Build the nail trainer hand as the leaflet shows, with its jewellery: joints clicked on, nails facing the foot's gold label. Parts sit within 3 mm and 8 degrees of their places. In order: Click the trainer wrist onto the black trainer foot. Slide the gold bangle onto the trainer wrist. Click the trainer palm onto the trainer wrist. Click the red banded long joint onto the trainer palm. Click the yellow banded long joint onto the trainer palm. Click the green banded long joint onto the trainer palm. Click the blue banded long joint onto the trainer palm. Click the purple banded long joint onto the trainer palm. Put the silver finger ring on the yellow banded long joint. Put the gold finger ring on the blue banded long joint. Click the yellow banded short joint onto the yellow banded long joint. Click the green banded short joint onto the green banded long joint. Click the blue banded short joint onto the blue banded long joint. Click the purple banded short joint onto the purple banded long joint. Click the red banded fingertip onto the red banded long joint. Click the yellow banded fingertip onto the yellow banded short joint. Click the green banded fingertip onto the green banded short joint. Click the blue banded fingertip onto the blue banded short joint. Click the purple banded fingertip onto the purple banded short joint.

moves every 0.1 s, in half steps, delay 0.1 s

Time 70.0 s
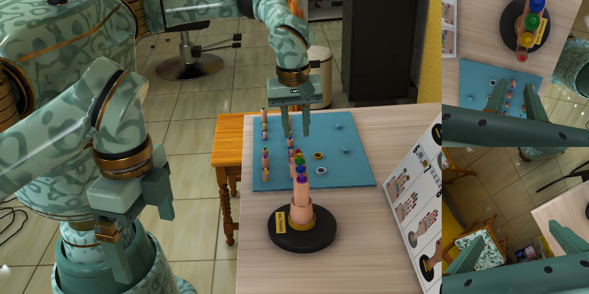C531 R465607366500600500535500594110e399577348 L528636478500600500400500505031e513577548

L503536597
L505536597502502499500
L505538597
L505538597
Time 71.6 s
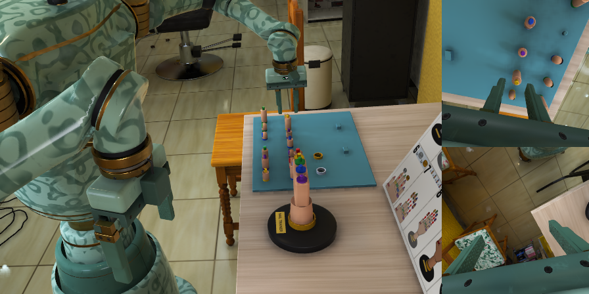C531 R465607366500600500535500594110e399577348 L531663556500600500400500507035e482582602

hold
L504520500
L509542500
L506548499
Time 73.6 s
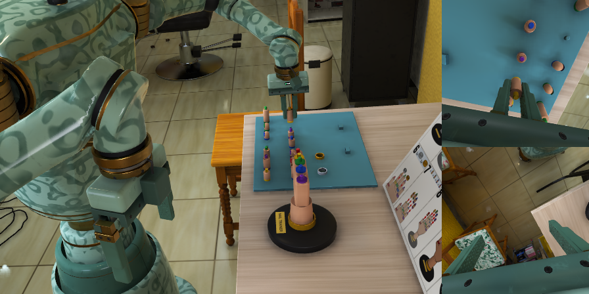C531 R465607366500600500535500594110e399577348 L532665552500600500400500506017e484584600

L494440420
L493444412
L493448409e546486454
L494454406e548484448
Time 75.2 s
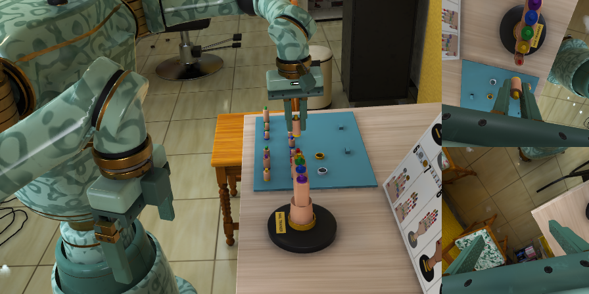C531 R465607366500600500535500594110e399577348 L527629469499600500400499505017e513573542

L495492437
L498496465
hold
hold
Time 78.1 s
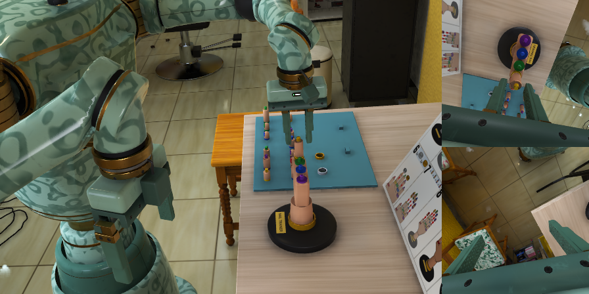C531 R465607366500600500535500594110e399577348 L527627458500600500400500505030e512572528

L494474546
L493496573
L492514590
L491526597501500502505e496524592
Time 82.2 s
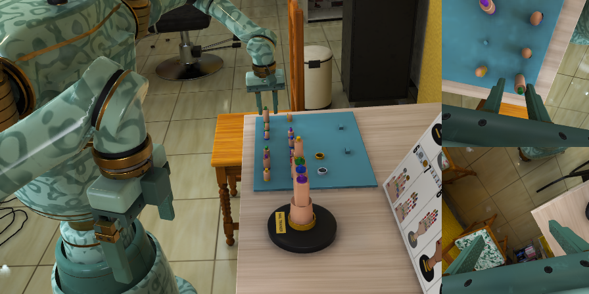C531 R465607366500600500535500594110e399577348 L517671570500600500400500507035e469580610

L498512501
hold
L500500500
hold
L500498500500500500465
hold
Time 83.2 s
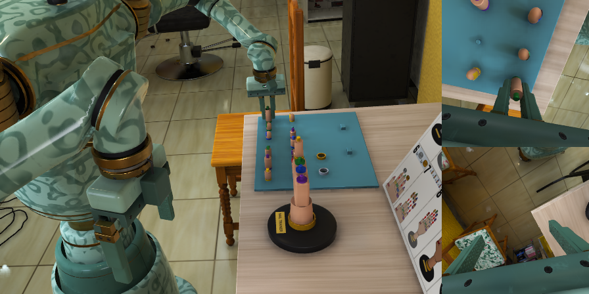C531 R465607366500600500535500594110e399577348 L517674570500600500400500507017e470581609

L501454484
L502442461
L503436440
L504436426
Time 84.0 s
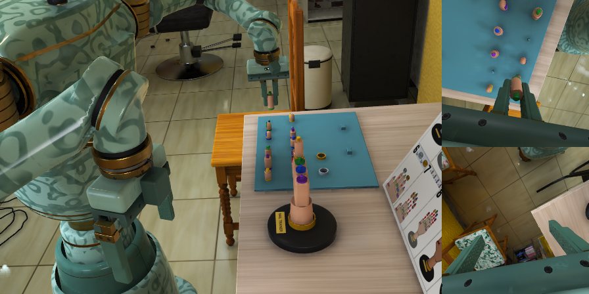C531 R465607366500600500535500594110e399577348 L519652548500600500400500507017e478579604

L505446410
L505448410498498501500
L505450410
L504452408
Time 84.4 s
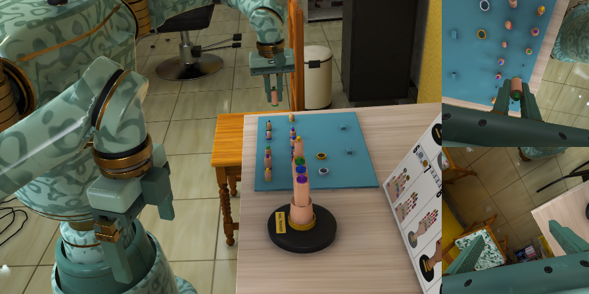C531 R465607366500600500535500594110e399577348 L521639528500600500400500506017e491578593

L506452407
L505456405
L507458404
L507460404
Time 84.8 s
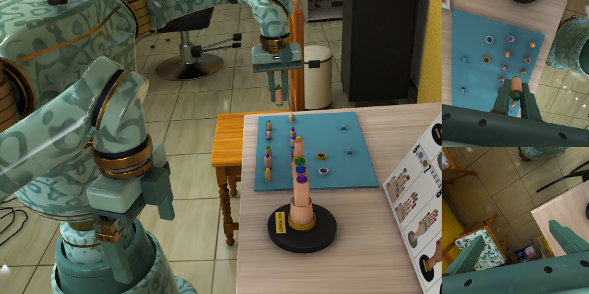C531 R465607366500600500535500594110e399577348 L522629507499600500400499506017e504574577

L506462402
L506466402
L506470402
L507476400497498499500
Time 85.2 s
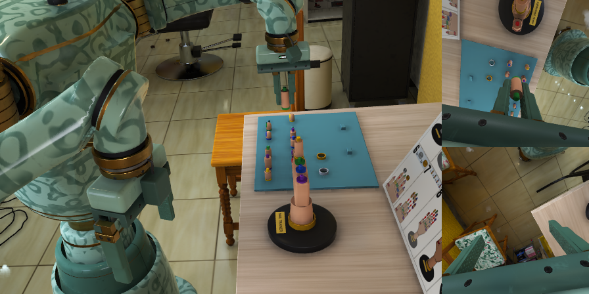C531 R465607366500600500535500594110e399577348 L524621486499600501400499506017e511570556

L508484397
L506494398499500498500
L507506409
L506516429
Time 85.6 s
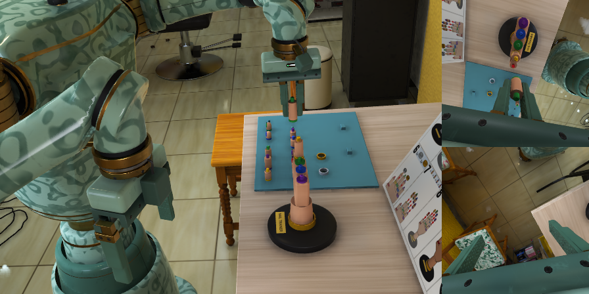C531 R465607366500600500535500594110e399577348 L526617463499600501400499505017e512567533

L504518455
L502510483
hold
hold
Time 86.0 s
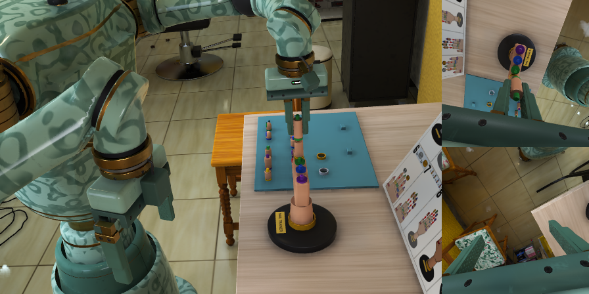C531 R465608366500600500535500594110e399577348 L526620452500600500400500505017e511568522

hold
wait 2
L499500503
hold
hold
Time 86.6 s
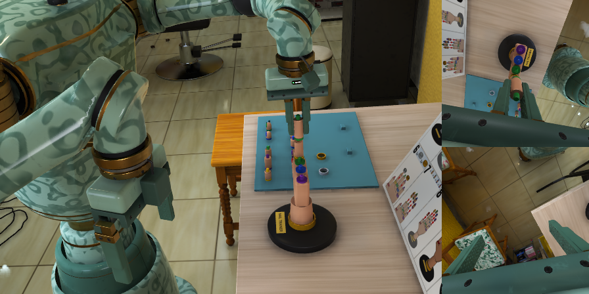C531 R465607366500600500535500594110e399577348 L527620452500600500400500505017e511568523

hold
L499516498497500499500
L499536498494500501500
L500544500
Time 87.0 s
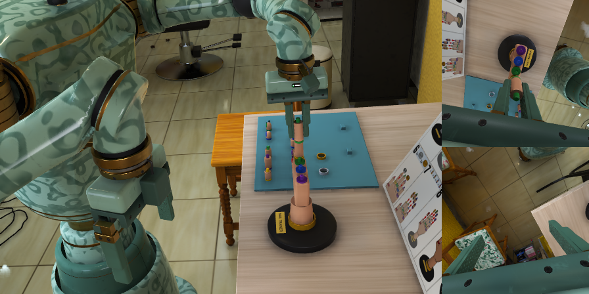C531 R465607366500600500535500594110e399577348 L527623452500600499400500505017e511569523

L500540500
L500530500
L498522501
L498520501
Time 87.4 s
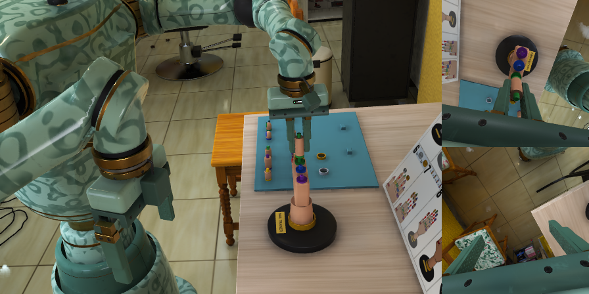C531 R465607366500600500535500594110e399577348 L527631452499600498400500505017e512575524

L498522501
L499520503
hold
hold
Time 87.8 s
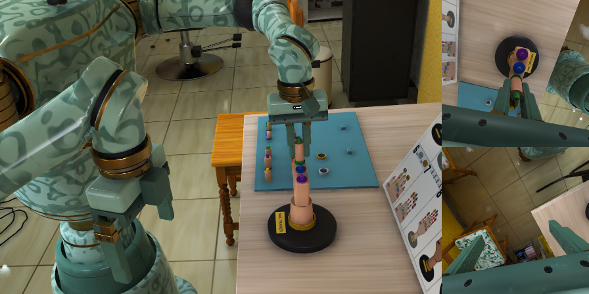C531 R465608366500600500535500594110e399577348 L527634452500600497400500505017e512577524

hold
L499504503
L499500503
hold
L499500503500500500513
hold
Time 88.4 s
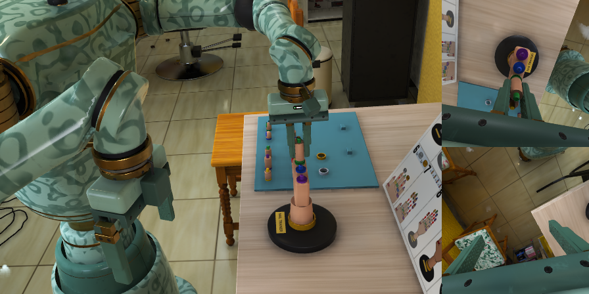C531 R465608366500600500535500594110e399577348 L527634452500600497400500505017e512577524

L498498501
hold
L500494500
L499472503
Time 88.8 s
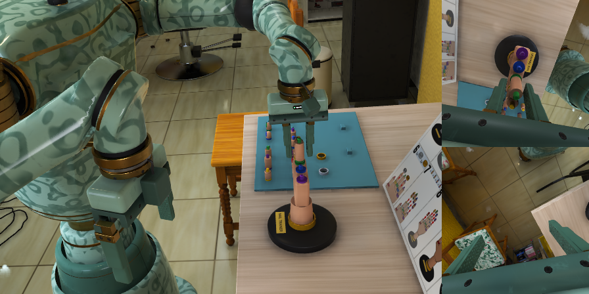C531 R465607366500600500535500594110e399577348 L527634452500600497400500505030e512577524

L498448505
L500436518
L501440533
L500468552498502501500
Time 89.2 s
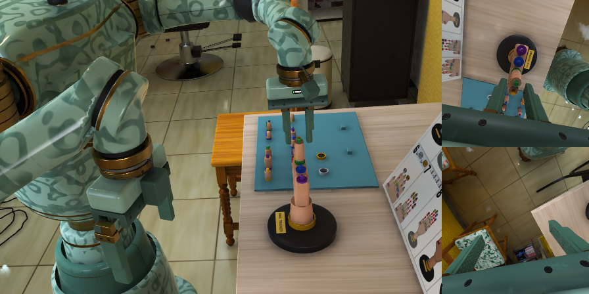C531 R465607366500600500535500594110e399577348 L527624454500600497400500505030e512571526

L502502569496502500505e507516575
L505534576493502499500
L505556579492502502500
L505568574492502502500
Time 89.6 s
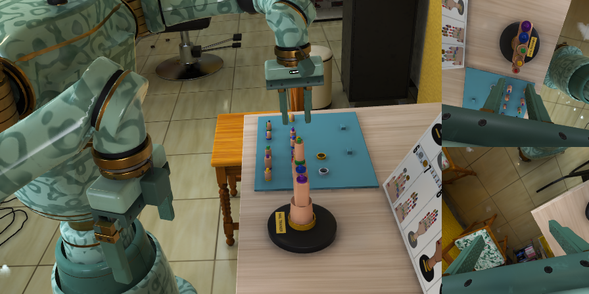C531 R465607366500600500535500594110e399577348 L527624468500600494400501506035e513573541

L504574568492502502500
L502578564492502502500
L502580560494502501500
L503584553496500500500
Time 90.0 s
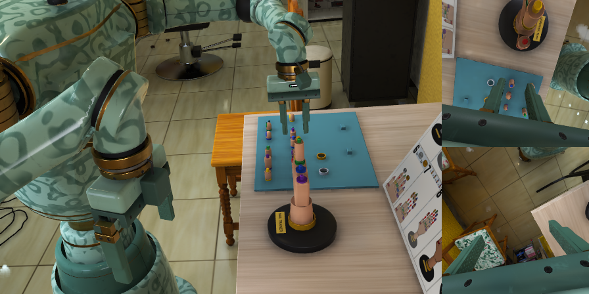C531 R465607366500600500535500594110e399577348 L528640483499599487400500508035e510583560

L502584544497500499500
L500574527
L501558511
L499532503
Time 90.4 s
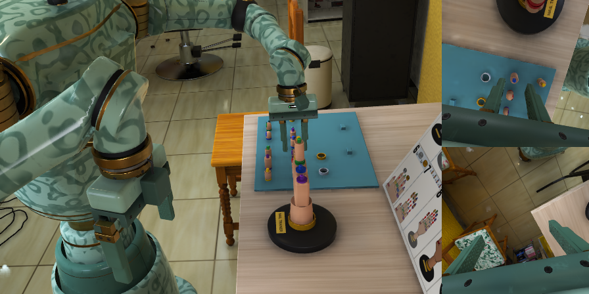C531 R465607366500600500535500594110e399577348 L528658493499599485400500508035e506592568

hold
hold
L500498500
L500504500498500501500
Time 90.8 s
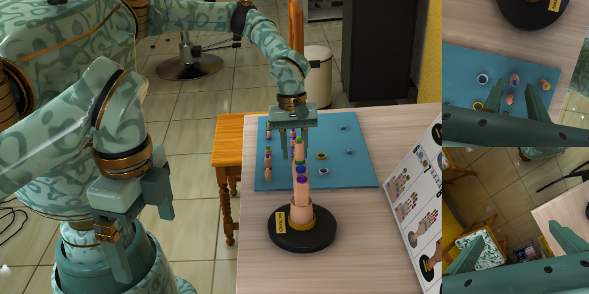C531 R465607366500600500535500594110e399577348 L528662493499599485400500508035e505594568

L500524500
L500542500
L500548500
L498544501
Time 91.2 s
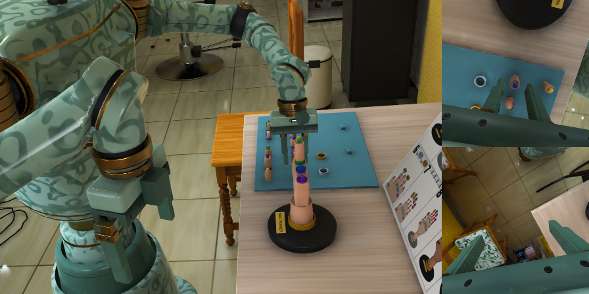C531 R465607366500600500535500594110e399577348 L529667493498599484400500508035e505597567

L498528501
L498512501
hold
hold
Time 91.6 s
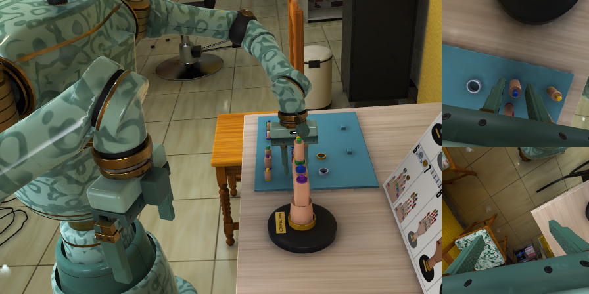C531 R465607366500600500535500594110e399577348 L528674493498599484400500508035e504600566

L500498500500500500465
hold
hold
hold
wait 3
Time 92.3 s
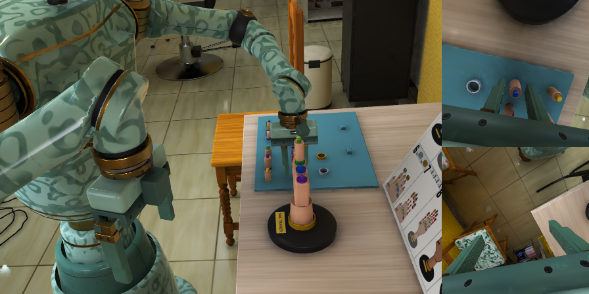C531 R465607366500600500535500594110e399577348 L528674493498599484400500508020e504600566

hold
L500496500
L498482501
L498462501
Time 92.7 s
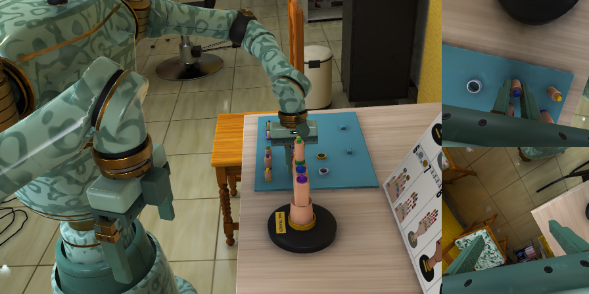C531 R465607366500600500535500594110e399577348 L528673493498599484400500508017e504600566

L498438496
L500420491
L498410483
L498404474
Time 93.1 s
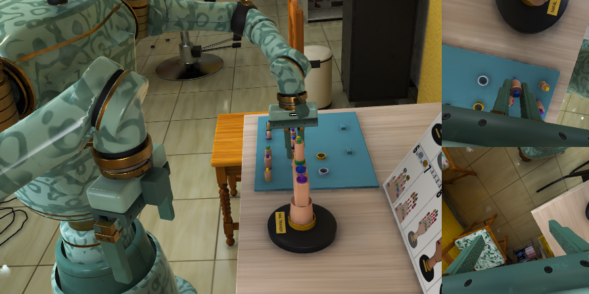C531 R465607366500600500535500594110e399577348 L528659492499599484400500508017e506594567

L496404466
L494408458
L495412451
L497414445500498500500
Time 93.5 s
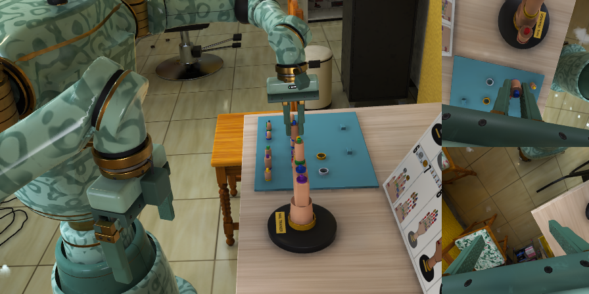C531 R465607366500600500535500594110e399577348 L528638483498599484400500508017e509584562

L497420441
L495424433500498500500
L494432427
L494442422500498500500
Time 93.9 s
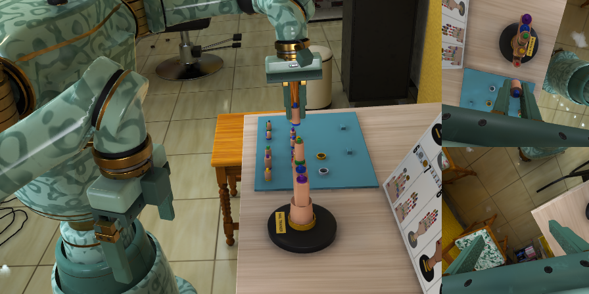C531 R465607366500600500535500594110e399577348 L527621469498599484400499507017e512575549

L495460417
L495482417499498498500
L496508432
L497526454
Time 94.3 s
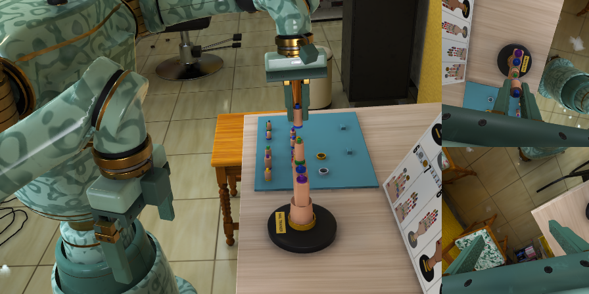C531 R465608366500600500535500594110e399577348 L526614451499599485400499506017e512569531

L497522477
L499508494
hold
hold
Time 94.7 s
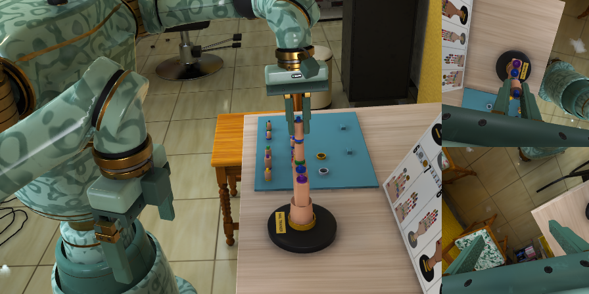C531 R465607366500600500535500594110e399577348 L526617446499599484400500505017e512570525

L501514497
L499532494
L500542496
L500542500
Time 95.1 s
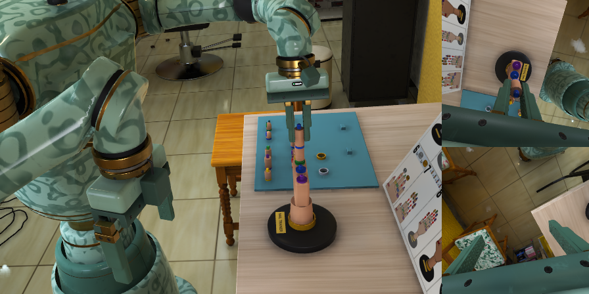C531 R465608366500600500535500594110e399577348 L526622446499599485400500506017e512573524

L500540500
L500534500
L498524501
L498518501
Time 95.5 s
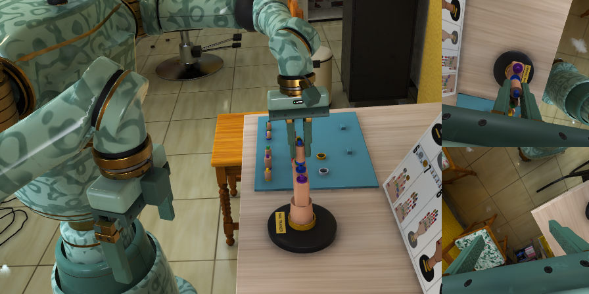C531 R465607366500600500535500594110e399577348 L526631446499599485400500506017e512578524

L500518500
L500526500e498524501
L500528500
hold
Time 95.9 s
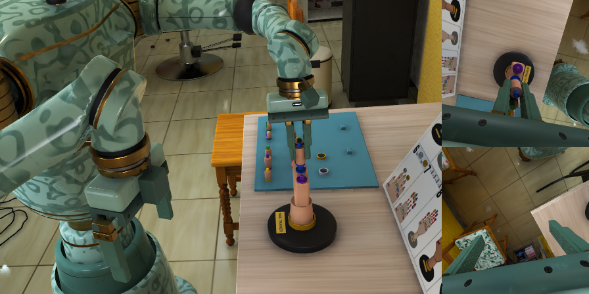C531 R465607367501600500535500594110e399577348 L526631446500599483400501505017e512580525

hold
L501510502
L501490502
L498474501
L496462502
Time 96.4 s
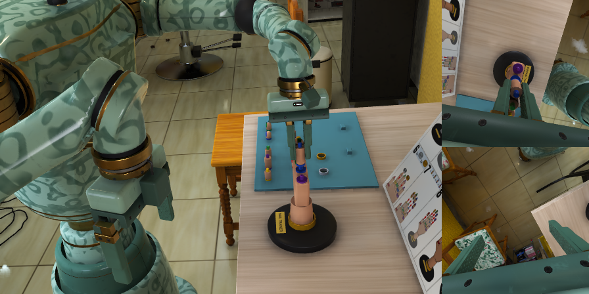C531 R465608366500600500535500594110e399577348 L527631446499599484400500505017e512579524

L496474502
L500490500
hold
hold
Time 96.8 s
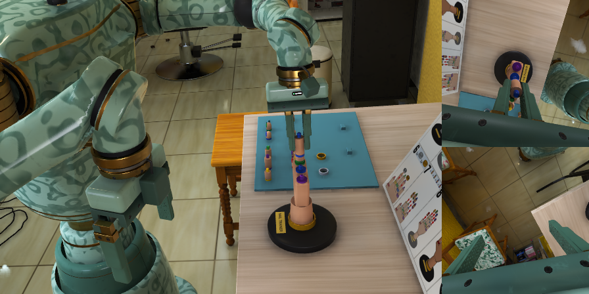C531 R465607366500600500535500594110e399577348 L526626446499599484400500506017e512576524

L498514501
L498530501
L500530500
L500522500
